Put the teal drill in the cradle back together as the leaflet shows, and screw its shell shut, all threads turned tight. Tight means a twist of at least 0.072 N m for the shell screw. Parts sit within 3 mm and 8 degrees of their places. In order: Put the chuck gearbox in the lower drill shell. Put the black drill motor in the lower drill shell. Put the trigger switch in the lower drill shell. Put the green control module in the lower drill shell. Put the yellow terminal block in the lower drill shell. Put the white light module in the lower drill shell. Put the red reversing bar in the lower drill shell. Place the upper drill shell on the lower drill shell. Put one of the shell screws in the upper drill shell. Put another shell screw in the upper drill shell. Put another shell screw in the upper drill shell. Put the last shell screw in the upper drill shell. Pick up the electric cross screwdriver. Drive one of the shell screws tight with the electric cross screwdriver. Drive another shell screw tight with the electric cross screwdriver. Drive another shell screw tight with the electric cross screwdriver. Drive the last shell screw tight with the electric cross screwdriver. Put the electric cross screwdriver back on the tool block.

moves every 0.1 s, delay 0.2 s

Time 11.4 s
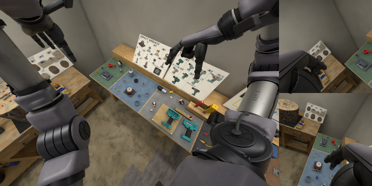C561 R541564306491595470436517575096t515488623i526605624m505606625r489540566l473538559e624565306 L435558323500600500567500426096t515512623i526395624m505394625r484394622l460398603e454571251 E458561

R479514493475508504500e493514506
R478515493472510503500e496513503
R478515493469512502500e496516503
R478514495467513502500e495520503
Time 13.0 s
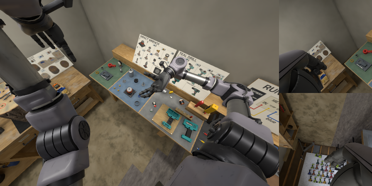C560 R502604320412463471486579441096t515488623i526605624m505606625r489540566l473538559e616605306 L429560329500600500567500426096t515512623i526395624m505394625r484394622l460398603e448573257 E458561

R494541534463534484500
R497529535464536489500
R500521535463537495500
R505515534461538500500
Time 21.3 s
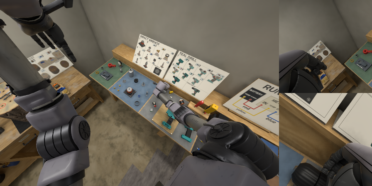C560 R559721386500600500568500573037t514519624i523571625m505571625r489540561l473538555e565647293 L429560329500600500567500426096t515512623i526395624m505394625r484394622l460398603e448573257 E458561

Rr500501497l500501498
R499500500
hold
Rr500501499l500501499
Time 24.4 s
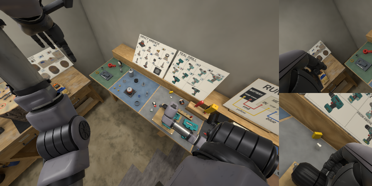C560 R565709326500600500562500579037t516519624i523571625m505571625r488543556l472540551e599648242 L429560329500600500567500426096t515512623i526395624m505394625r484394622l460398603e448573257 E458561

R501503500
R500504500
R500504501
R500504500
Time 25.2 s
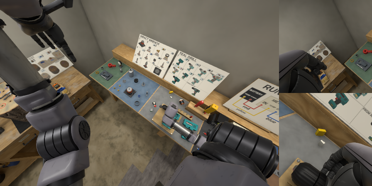C560 R565713326498600498560503580037t516519624i523571626m505571625r488543556l472540551e599647242 L429560329500600500567500426096t515512623i526395624m505394625r484394622l460398603e448573257 E458561

R500504500
R500504500
R500504500
R500503500
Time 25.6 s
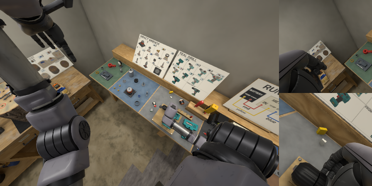C560 R565716326498600498560503580037t516519624i523571626m505571625r488543556l472540551e598648242 L429560329500600500567500426096t515512623i526395624m505394625r484394622l460398603e448573257 E458561

R500498500
hold
Rt502534489
hold
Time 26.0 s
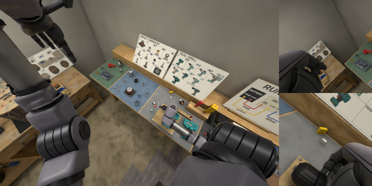C560 R565716326499600498560502580037t516519624i523571626m505571625r488543556l472540551e597648242 L429560329500600500567500426096t515512623i526395624m505394625r484394622l460398603e448573257 E458561

hold
hold
R501500500t503526493i499486496m500488496
Rt501509499i500495499m500496499
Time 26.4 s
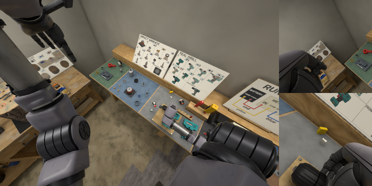C560 R565716326498600498560503580036t515519624i523570626m505571625r488543556l472540551e598648242 L429560329500600500567500426096t515512623i526395624m505394625r484394622l460398603e448573257 E458561

Rt500499500i500501500m500501500
hold
Ri500501500m500502500
Rt500499500i500501500
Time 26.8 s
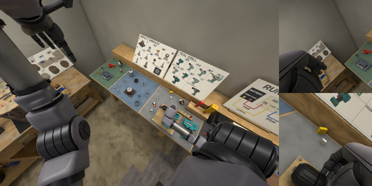C560 R565716326498600498560502580040t515517625i523571626m505571625r488543556l472540551e598648242 L429560329500600500567500426096t515512623i526395624m505394625r484394622l460398603e448573257 E458561

Rt500497500i500503500m500503500
Rt500494500i501507500m500506500r500499503l500499502
Rt500496500i501507500m500506500r500499505l501498505
Rt500499500r500499505l501498506
Rr500499505l500499505
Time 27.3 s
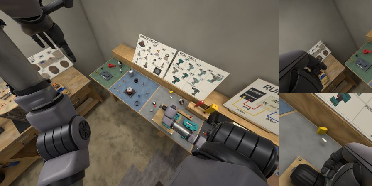C560 R565716326498600498560503580048t515514624i523576626m505576625r488542557l472539552e598648242 L429560329500600500567500426096t515512623i526395624m505394625r484394622l460398603e448573257 E458561

Rr500499505l500500504
Rt500501500r500498504
hold
hold
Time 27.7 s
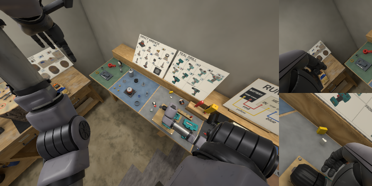C560 R565716326498600498560503580051t515514624i523580626m505579625r489541565l473538559e598648242 L429560329500600500567500426096t515512623i526395624m505394625r484394622l460398603e448573257 E458561

R500490500r500500501
R500481500
R500477500
R499480500
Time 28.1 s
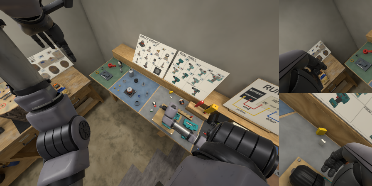C560 R565713326498600498560503580050t515514624i523580626m505579625r489540566l473538559e599648242 L429560329500600500567500426096t515512623i526395624m505394625r484394622l460398603e448573257 E458561

R500488500
hold
hold
hold
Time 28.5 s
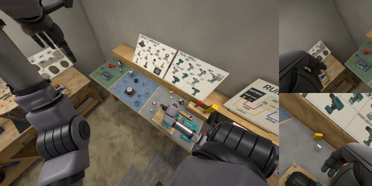C560 R566706326498600498560503580050t515514624i523580626m505579625r489540566l473538559e602646243 L429560329500600500567500426096t515512623i526395624m505394625r484394622l460398603e448573257 E458561

R500497500
R500495500
hold
hold
hold
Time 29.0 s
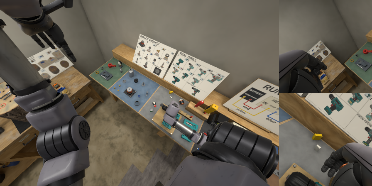C560 R566705326498600498560503580050t515514624i523580626m505579625r489540566l473538559e602646243 L429560329500600500567500426096t515512623i526395624m505394625r484394622l460398603e448573257 E458561

B498499495
B491498481
B482497463
B476496451
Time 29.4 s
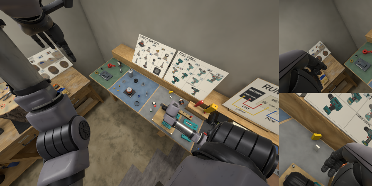C561 R572703322498600498562503578050t515514624i523580626m505579625r489540566l473538559e608644238 L435558327500600500566500425096t515512623i526395624m505394625r484394622l460398603e453572255 E458561

B476495450
B481496460
B490498478
hold
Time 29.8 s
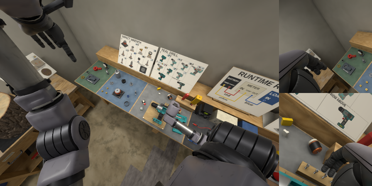C561 R573703322498600498562503578050t515514624i523580626m505579625r489540566l473538559e607644238 L436558329500600500565500424096t515512623i526395624m505394625r484394622l460398603e453571257 E458561

hold
hold
hold
hold
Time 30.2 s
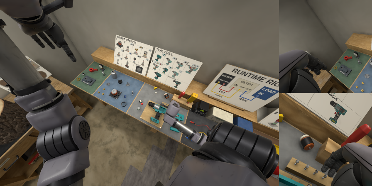C560 R567703325498600498559503581050t515514624i523580626m505579625r489540566l473538559e605643243 L430558326500600500568500427096t515512623i526395624m505394625r484394622l460398603e451571255 E458561

R499500513499505498500t500498500i500502500m500503500
R499500527497511496500t500496500i500504500m500505500
R497500542495517494500m500504500
R498501549494520492500
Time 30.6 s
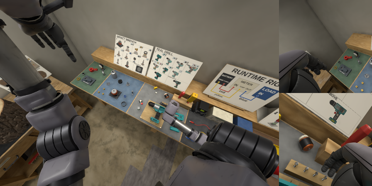C560 R567703328500600497563503577052t515513624i524580626m505580625r489540566l473538559e604644245 L431558326500600500568500427096t515512623i526395624m505394625r484394622l460398603e451571255 E458561

R497500553493521492500
R498499550493520493500
R498499542493518495500
R499500533494514496500
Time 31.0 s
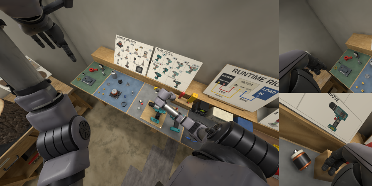C560 R567704349508599486583501555058t515510624i524583626m505583625r489540566l473538559e588650268 L431558326500600500568500427096t515512623i526395624m505394625r484394622l460398603e451571255 E458561

R500500526496511497500
R499500518498507498500
R500500509499503498500
R500500503500501499500
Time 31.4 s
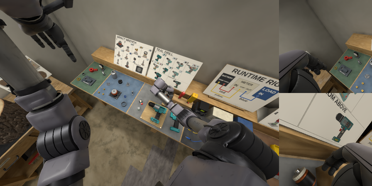C560 R566703362509597476593501538058t515510624i524583626m505583625r489540566l473538559e572647287 L431558326500600500568500427096t515512623i526395624m505394625r484394622l460398603e451571255 E458561

hold
hold
hold
hold
R499500500
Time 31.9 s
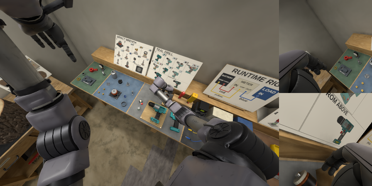C560 R566703363509597476593500536058t515510624i524583626m505583625r489540566l473538559e569645290 L431558326500600500568500427096t515512623i526395624m505394625r484394622l460398603e451571255 E458561

hold
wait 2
R506510502
R511520503
R512524502
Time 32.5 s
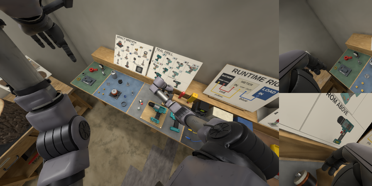C560 R566704364509597476593500536058t515510624i524583626m505583625r489540566l473538559e568645290 L431558326500600500568500427096t515512623i526395624m505394625r484394622l460398603e451571255 E458561

R508523502
R504521502
R501517501
R501513500
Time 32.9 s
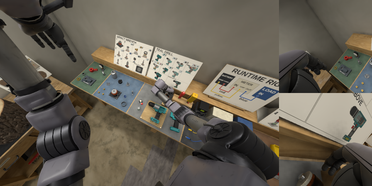C560 R570713364509596475593500536058t515510624i524583626m505583625r489540566l473538559e567645292 L431558326500600500568500427096t515512623i526395624m505394625r484394622l460398603e451571255 E458561

R500510499
R499505500
hold
hold
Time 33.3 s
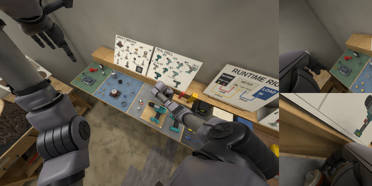C560 R571719365509597476593500536058t515510624i524583626m505583625r489540566l473538559e564644293 L431558326500600500568500427096t515512623i526395624m505394625r484394622l460398603e451571255 E458561

hold
Rt500502500i500499500m500499500
Rt500506500i500495500m500495500
hold
Rt500505500i500495500m500495500
Rt500504500i500495500m500495500
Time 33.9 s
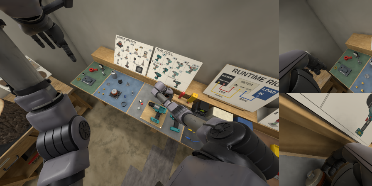C560 R570720365509597476593500536055t515512624i524582626m505582625r489540566l473538559e563644293 L431558326500600500568500427096t515512623i526395624m505394625r484394622l460398603e451571255 E458561

Rt500504500i499495500m500495500
Rt500504500i499495500m500496500
Rt500504500i499494500m500496500
Rt500504500i499494500m500499500
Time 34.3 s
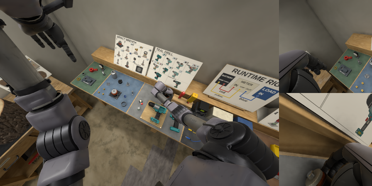C560 R570720365509597476593500536043t515518624i523575626m505575625r489540566l473538559e563644293 L431558326500600500568500427096t515512623i526395624m505394625r484394622l460398603e451571255 E458561

Rt501510498i500494499m500496499r500500499
Rt502522494i499490497m500491497r500500497l500500498
Rt503531490i499485495m500486495
Ri499484496r500500497l500500497
Rt503530491i499482496m500484495r500500497
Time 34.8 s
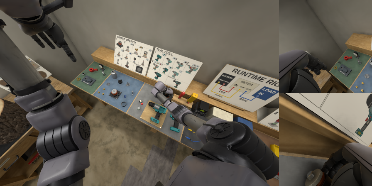C560 R570720365509597476593500536037t515521624i523572626m505573625r489540565l473538559e563644293 L431558326500600500568500427096t515512623i526395624m505394625r484394622l460398603e451571255 E458561

Rl500500498
Rr500500497l500500498
hold
R500497500t503531490m500485495r500501497l500501498
R500485500
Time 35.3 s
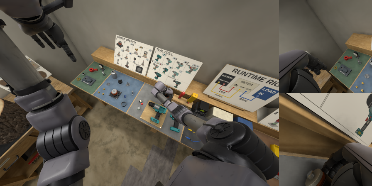C560 R570720365509597476593500536036t515522624i523572626m505572625r489540561l473538555e563644293 L431558326500600500568500427096t515512623i526395624m505394625r484394622l460398603e451571255 E458561

R501470500
R501458501r500501498l500501498
R500452501
R500449501
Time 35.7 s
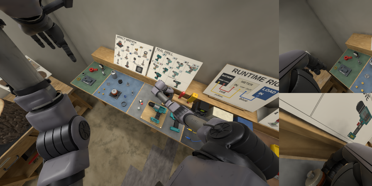C560 R571711365509597476593500536036t515522624i523572626m505572625r488541558l473539553e570645291 L431558326500600500568500427096t515512623i526395624m505394625r484394622l460398603e451571255 E458561

R500452501499499500500r500501499l500501499
R501463500496495502500
R501477499493491503500
R503492498490486504500
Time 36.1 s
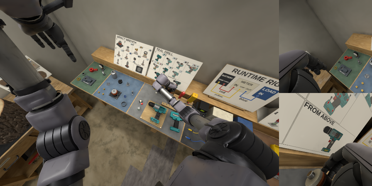C560 R570691365509597476593500538036t515522624i523572626m505572625r488542556l472540551e578643292 L431558326500600500568500427096t515512623i526395624m505394625r484394622l460398603e451571255 E458561

R503502497488483506500
R504505497487481506500
R503504497488481506500
R502504496488480506500
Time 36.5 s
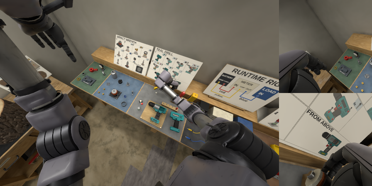C560 R572688363510592463582514556036t515522624i523572626m505572625r488543556l472541551e584641293 L431558326500600500568500427096t515512623i526395624m505394625r484394622l460398603e451571255 E458561

R503504496489481506500
R503504496490481506500
R503502496490481506500
R502502495490480506500
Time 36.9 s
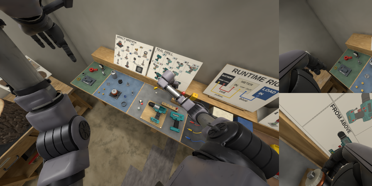C560 R573690361514587452563529572036t515522624i523572626m505572625r488543556l472541551e588639293 L431558326500600500568500427096t515512623i526395624m505394625r484394622l460398603e451571255 E458561

R502502495491480506500
R502501496492481506500
R502501496492481506500
R501500496492482506500
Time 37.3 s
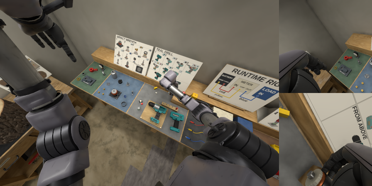C560 R574691358524580445533547582036t515522624i523572626m505572625r488543556l472541551e595636293 L431558326500600500568500427096t515512623i526395624m505394625r484394622l460398603e451571255 E458561

R501501495493482506500
R501500496494483505500
R501500496494483505500
R500500496494484505500
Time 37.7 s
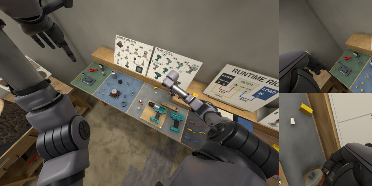C560 R575692356533576444505558582036t515522624i523572626m505572625r488543556l472541551e600634293 L431558326500600500568500427096t515512623i526395624m505394625r484394622l460398603e451571255 E458561

R501500496494484505500
R501500496495484505500
R501500496495484505500
R500499496495485505500
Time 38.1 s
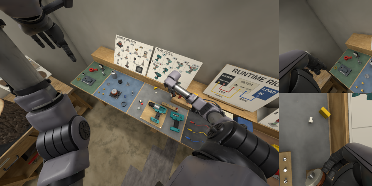C560 R576692355541574446484564575036t515522624i523572626m505572625r488543556l472541551e602632293 L431558326500600500568500427096t515512623i526395624m505394625r484394622l460398603e451571255 E458561

R499499496496485506500
R500499497496485506500
R500500497496486505500
R499500498498491503500
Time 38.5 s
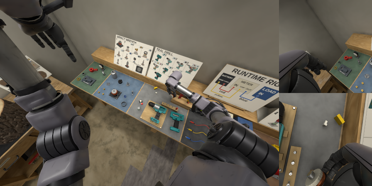C560 R576692353547574452462566565036t515522624i523572626m505572625r488543556l472541551e606629293 L431558326500600500568500427096t515512623i526395624m505394625r484394622l460398603e451571255 E458561

hold
hold
R500499499498495502500
R499499496497488504500
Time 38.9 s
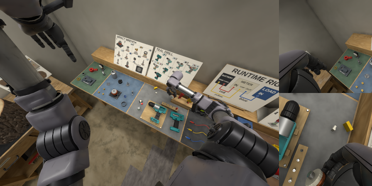C560 R576692352551574456451566556036t515522624i523572626m505572625r488543556l472541551e608628293 L431558326500600500568500427096t515512623i526395624m505394625r484394622l460398603e451571255 E458561

R498499496497485505500
R498499495496484506500
R499499495497483507500
R498499495497483507500
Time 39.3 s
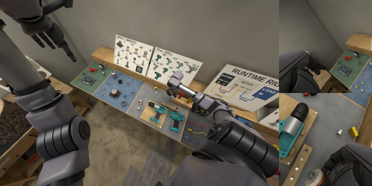C560 R576692351553576462438565544036t515522624i523572626m505572625r488543556l472541551e611625294 L431558326500600500568500427096t515512623i526395624m505394625r484394622l460398603e451571255 E458561

R498499495497484506500
R497498495497483507500
R497498494497482508500
R496499494498481508500
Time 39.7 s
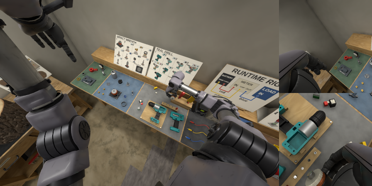C560 R575692349554579471425561525036t515522624i523572626m505572625r488543556l472541551e613622294 L431558326500600500568500427096t515512623i526395624m505394625r484394622l460398603e451571255 E458561

R495499493498481508500
R494498493498481509500
R494498493498480510500
R494498492498480510500
